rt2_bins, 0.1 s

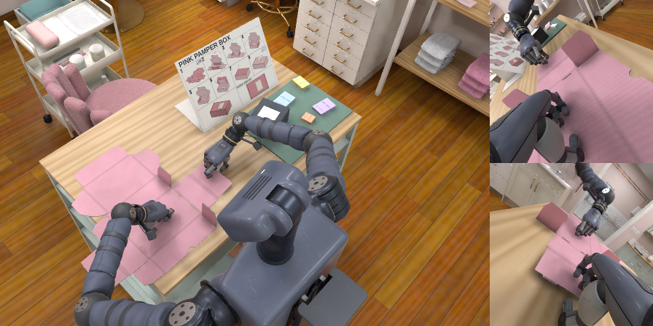R 525 -274 844, 1 24 -97, 2 97 24, 25, tips 16 19 106, 16 75 108, 6 43 74, -10 40 66, -21 39 60. L 509 5 837, 1 1 -100, -2 100 1, 21, tips 17 -21 105, 17 -71 105, 6 -44 73, -10 -41 64, -22 -39 59. Base. Camera -181 371 2233, 39 -44 -81, -72 -69 3

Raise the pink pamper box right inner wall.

0 128 133 128 129 127 128 187 128 128 128 128 128 128 128 128 128 128 128 128 128 128 128 128 128 128 128 128 128 189 128 128 128 128 128 128 128 128 128 128 128 128 128 128 128 128 128 128
